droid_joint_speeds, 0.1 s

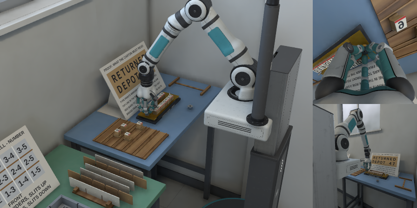R joints -6 34 114 -1 33 6, 537 52 62, 0 -1 -100, 100 2 0, 17, tips 0 -16 147, 16 -5 146, 10 13 146, -10 14 147, -16 -5 147. Torso joints 754. Base. Camera -392 1678 1220, 41 -76 -51, -88 -47 -1

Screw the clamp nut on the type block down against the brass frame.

[-0.01, 0.00, 0.00, 0.00, 0.00, -1.99, 0.89, 0.000, 0.000, 0.000, 0.000, 0.000, 0.000, 0.000, 0.000, 0.000, 0.000, 0.000, 0.000, 0.000, 0.000, 0.000, 0.000, 0.000, 0.000, 0.00]
